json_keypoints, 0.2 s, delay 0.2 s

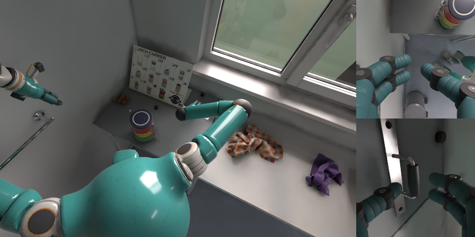R 392 -499 65, 38 -66 -65, 33 -56 76, 33, tips 0 -26 145, 12 24 147, -12 24 146. L 385 138 473, 22 -23 -95, -78 -62 -3, 12, tips 0 15 145, 12 -14 147, -12 -14 147. Base. Camera -151 -88 997, 47 -24 -85, -41 -91 4
{"right": {"points": [346.5, -419.9, 142.8, 383.1, -484.8, 45.2, 400.3, -514.1, 85.2], "thumb": [0.0, -25.6, 145.5], "index": [11.5, 24.2, 146.6], "middle": [-11.5, 23.9, 146.2]}, "left": {"points": [358.9, 165.9, 586.8, 372.8, 128.3, 472.5, 397.9, 148.1, 473.5], "thumb": [0.0, 15.1, 145.2], "index": [11.5, -14.0, 146.6], "middle": [-11.5, -14.1, 146.8]}, "base": [0.0, 0.0, 0.000]}

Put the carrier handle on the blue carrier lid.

{"right": {"points": [353.9, -433.1, 128.5, 390.8, -497.8, 30.9, 407.9, -527.1, 70.8], "thumb": [0.0, -25.5, 145.9], "index": [11.5, 24.7, 146.4], "middle": [-11.5, 24.3, 146.3]}, "left": {"points": [358.7, 166.1, 586.9, 372.7, 128.5, 472.7, 397.6, 148.2, 473.7], "thumb": [0.0, 14.6, 145.3], "index": [11.5, -14.4, 146.7], "middle": [-11.5, -13.8, 147.0]}, "base": [0.1, 0.1, 0.000]}
